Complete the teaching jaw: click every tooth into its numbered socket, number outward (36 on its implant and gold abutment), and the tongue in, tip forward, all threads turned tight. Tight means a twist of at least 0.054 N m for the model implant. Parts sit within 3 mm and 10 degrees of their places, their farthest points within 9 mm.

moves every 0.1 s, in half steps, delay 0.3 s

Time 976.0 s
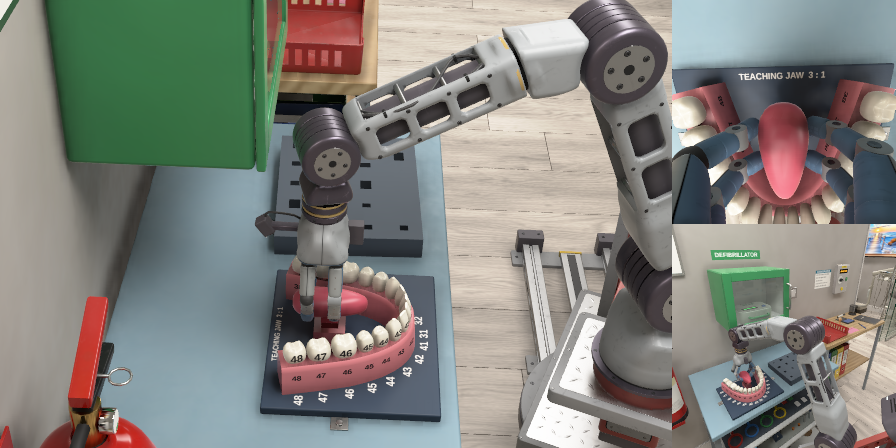C537 R503754546500600500504500600040t518472646i518528646m482526646r482474646e592664564

R500518500
R500512500
hold
R500500500
hold
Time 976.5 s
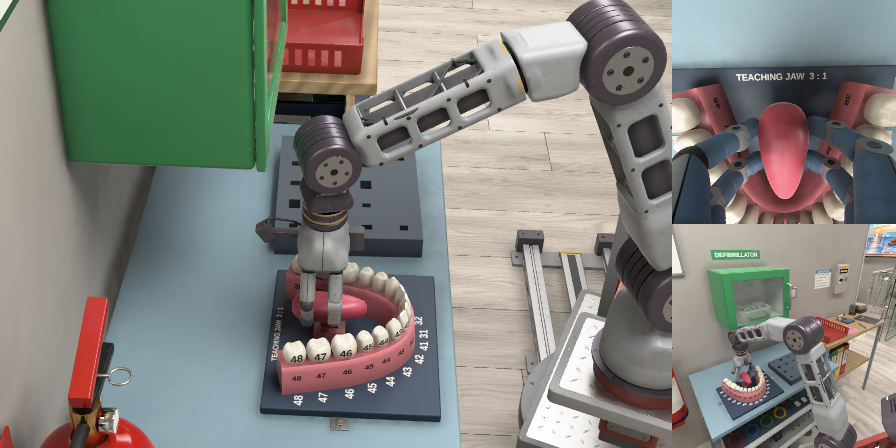C537 R503757546500600502503498600040t518472646i518528646m482526646r482474646e591665564

R500502500t500513496i500483495m500485496r500514496
R500512500t500524491i500468487m500470488r500529488
R500524500t500535484i500454475m500456476r500544477
R500524500t500535483i500453474m500455475r500543476
R500518500r500543477
R500516500t500534484
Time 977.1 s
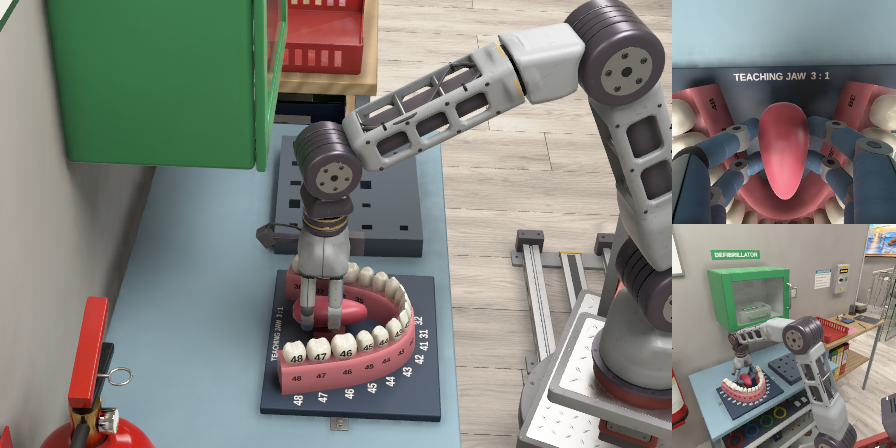C537 R503759546499600502503498600038t519473646i518527646m482525646r482476645e590665563

R500522500r500542478
R500524500
R500526500502500501500t500533485r500543477
hold
hold
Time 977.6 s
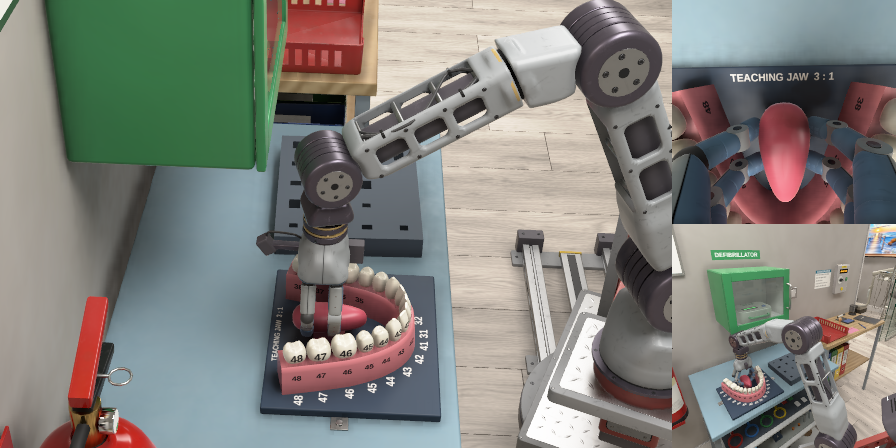C537 R503761546499600502503498600038t519474645i518527646m482526645r482476645e590665563

R499514502t500526490i500463484m500464484r500534485
R499502502t500509498i500486497m500487497r500513497
R499498502t500499500i500500501m500500501r500501500
R499496502r500501500
R497496501i500500499m500500499r500501500
